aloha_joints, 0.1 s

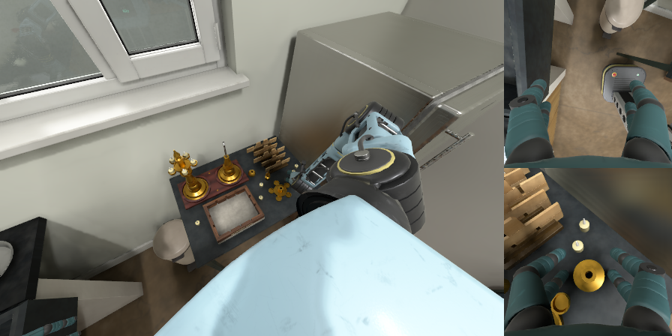R joints 49 73 -125 96 -4 -56 -115, 286 -533 32, 37 -56 -74, -84 -54 0, 60, tips 18 -38 131, 19 38 131, -19 38 131, -19 -38 131. L joints -25 65 12 120 63 -89 112, 339 393 210, 0 0 -100, 0 -100 0, 112, tips 19 66 131, 19 -66 131, -19 -66 131, -19 66 131. Torso joints 836. Base. Head -43 55. Camera 105 -50 765, 42 -39 -82, -68 -73 0
[-0.440, 1.128, 0.203, 2.100, 1.092, -1.549, 1.963, 1.00, 0.019, 0.066, 0.131, 0.019, -0.066, 0.131, -0.019, -0.066, 0.131, -0.019, 0.066, 0.131, 0.854, 1.266, -2.175, 1.682, -0.067, -0.984, -2.004, 0.54, 0.018, -0.038, 0.131, 0.019, 0.038, 0.131, -0.019, 0.038, 0.131, -0.019, -0.038, 0.131, 0.836, 0.000, 0.000, 0.000, -0.748, 0.957]

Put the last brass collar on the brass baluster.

[-0.442, 1.128, 0.204, 2.101, 1.091, -1.549, 1.963, 1.00, 0.019, 0.066, 0.131, 0.019, -0.066, 0.131, -0.019, -0.066, 0.131, -0.019, 0.066, 0.131, 0.793, 1.255, -2.113, 1.659, -0.072, -0.979, -2.010, 0.55, 0.018, -0.039, 0.131, 0.019, 0.039, 0.131, -0.019, 0.038, 0.131, -0.019, -0.039, 0.131, 0.836, 0.000, 0.000, 0.000, -0.748, 0.957]
